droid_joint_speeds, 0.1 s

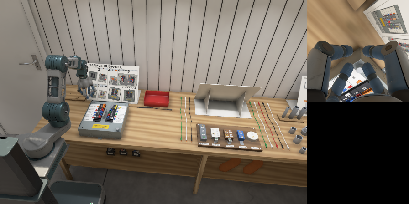R joints 27 -25 26 103 2 52 82, 600 -95 917, -1 -2 -100, 8 -100 2, 33, tips 0 -26 158, 26 0 158, 0 26 158, -26 0 158. Torso joints 595. Base. Camera -635 -696 1939, 76 6 -65, 9 -100 1

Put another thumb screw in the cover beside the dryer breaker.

[0.00, -0.17, 0.11, -0.19, 0.05, 0.07, -1.19, 0.79, 0.000, 0.000, 0.000, 0.000, 0.000, 0.000, 0.000, 0.000, 0.000, 0.000, 0.000, 0.000, 0.000, 0.000, 0.000, 0.00]
